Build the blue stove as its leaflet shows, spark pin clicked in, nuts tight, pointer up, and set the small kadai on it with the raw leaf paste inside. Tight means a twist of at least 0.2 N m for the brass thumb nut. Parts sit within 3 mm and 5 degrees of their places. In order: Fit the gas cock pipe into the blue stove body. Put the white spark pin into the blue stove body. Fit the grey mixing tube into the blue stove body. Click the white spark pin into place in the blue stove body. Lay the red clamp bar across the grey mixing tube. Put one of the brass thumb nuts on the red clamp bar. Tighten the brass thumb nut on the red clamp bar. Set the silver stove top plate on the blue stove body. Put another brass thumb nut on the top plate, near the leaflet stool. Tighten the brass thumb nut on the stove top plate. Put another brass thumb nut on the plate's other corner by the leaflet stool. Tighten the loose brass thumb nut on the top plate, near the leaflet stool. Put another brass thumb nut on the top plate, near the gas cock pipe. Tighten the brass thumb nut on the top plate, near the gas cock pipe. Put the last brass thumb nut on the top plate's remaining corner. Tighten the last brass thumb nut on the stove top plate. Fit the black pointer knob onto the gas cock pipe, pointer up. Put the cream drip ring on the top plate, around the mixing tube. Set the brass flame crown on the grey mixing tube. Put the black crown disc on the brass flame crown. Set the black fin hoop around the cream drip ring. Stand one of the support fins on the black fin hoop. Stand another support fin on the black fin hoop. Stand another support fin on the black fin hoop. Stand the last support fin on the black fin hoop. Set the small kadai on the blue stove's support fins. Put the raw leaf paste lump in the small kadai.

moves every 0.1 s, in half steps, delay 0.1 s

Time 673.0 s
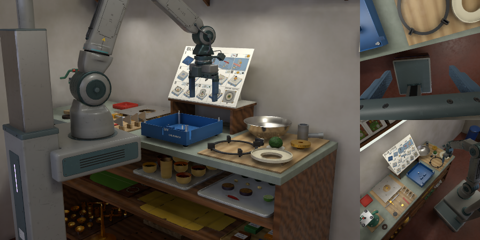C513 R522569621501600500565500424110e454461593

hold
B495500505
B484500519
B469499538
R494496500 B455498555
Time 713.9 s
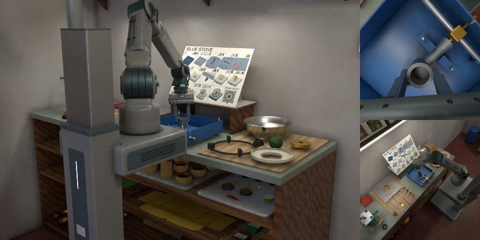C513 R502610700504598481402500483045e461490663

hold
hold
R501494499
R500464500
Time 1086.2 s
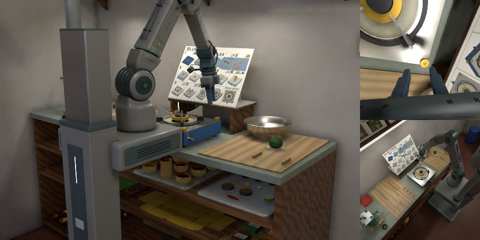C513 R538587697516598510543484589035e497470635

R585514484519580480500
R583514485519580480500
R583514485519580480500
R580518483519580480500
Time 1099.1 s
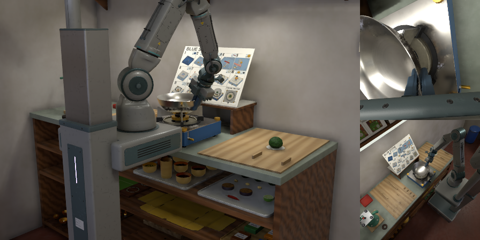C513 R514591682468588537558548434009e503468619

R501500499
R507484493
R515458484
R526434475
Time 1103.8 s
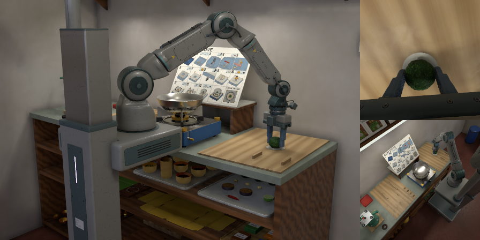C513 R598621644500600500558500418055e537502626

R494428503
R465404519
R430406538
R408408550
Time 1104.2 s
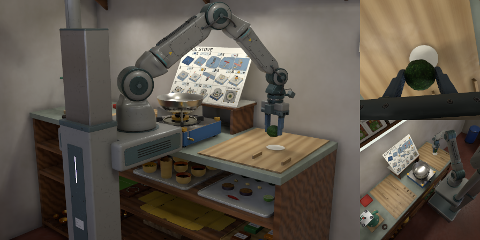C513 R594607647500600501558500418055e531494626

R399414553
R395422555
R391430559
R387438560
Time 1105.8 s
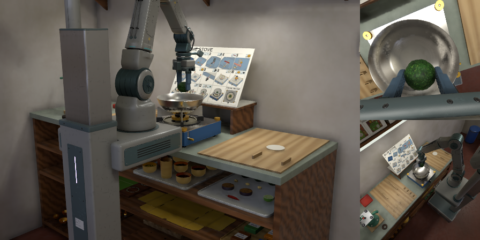C513 R502572696501600500557500418055e475461629

R492504506
hold
R501500499
hold
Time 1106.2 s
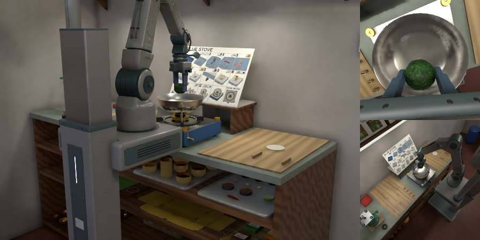C513 R500573698500600501557501418055e474462631

hold
R500526500
R500554500
R501568501
R501564501e526520533
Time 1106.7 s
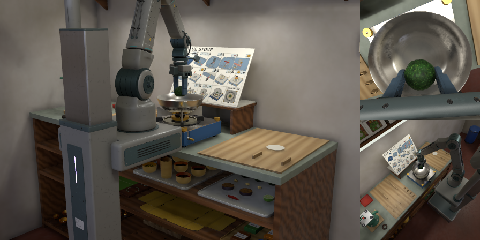C513 R500578697500600500557500418055e476463634

R500548500
R500534497
R500526500
R500524500
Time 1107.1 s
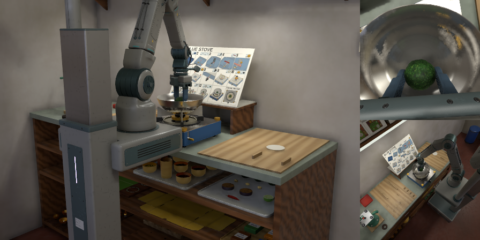C513 R500589698500600501557500418055e480467640

R500520500
R499516499
R500510500
R500506500
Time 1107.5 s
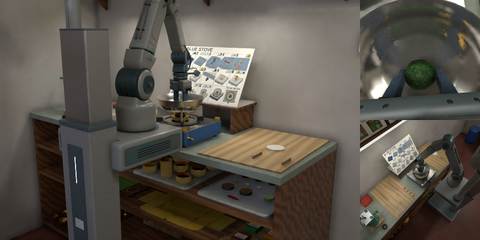C513 R500594698500600501557501418055e481468643

hold
hold
R500500500
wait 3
R500500500500500500515
R500500500500500500513
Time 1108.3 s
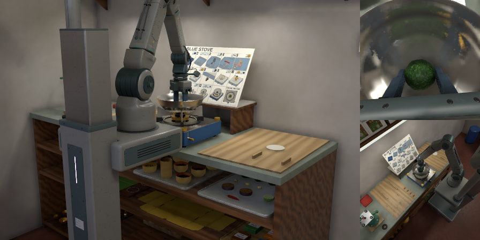C513 R500594698500600501557500418055e481469643

hold
hold
R500488500
R500458500
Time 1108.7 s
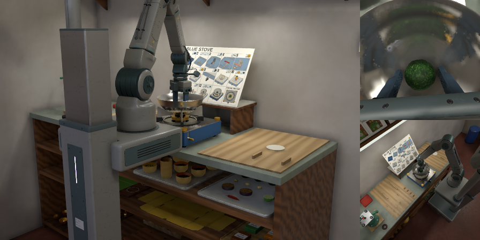C513 R500594698500600501557500418068e481469643

R498422496
R493394482
R484390459500500500540
R469410423500500500540
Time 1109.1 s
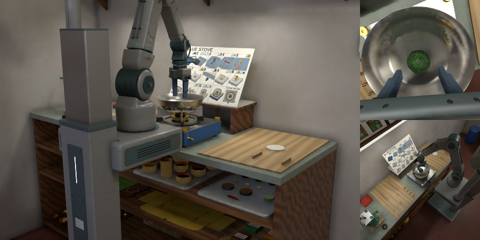C513 R499577695500600501557501418068e477463634

R457434395500500500529
R449446382
R452452388
R461462407
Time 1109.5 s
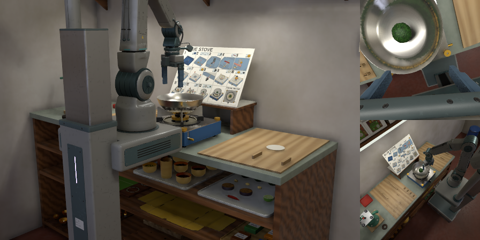C513 R490563674501600502557501418110e462456609

R473476436
R488488469
hold
hold
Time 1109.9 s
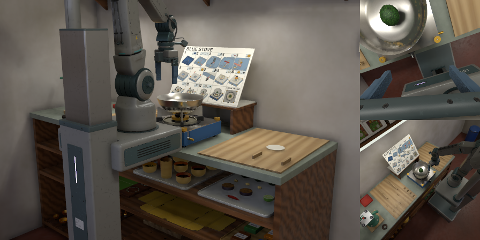C513 R486558663500600502557501418110e452457593

hold
hold
hold
hold
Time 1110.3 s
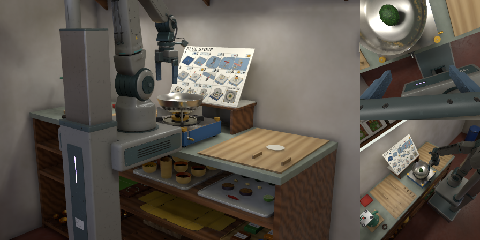C513 R486558663500600501557501418110e452457593

hold
hold
hold
hold
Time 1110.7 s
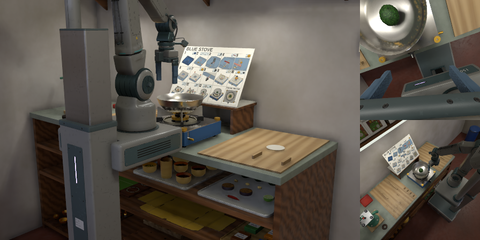C513 R486558663500600501557501418110e452457593

done
